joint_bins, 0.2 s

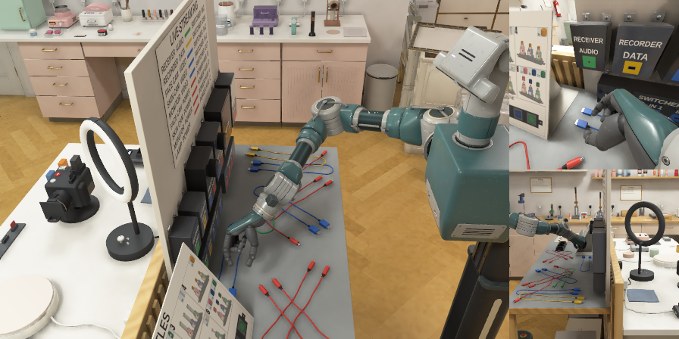R joints 76 37 -96 103 -141 38 -80, 576 55 88, -1 60 -80, 100 1 0, 18, tips 15 23 124, 15 70 125, 7 43 74, -10 40 66, -21 39 60. Torso joints 733. Base. Camera 434 865 972, 9 -81 -58, -100 -9 -3

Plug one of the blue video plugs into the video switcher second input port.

118 123 131 118 117 127 135 48 127 124 129 127 132 129 128 128 130 127 128 129 128 128 129 128 128 128 128
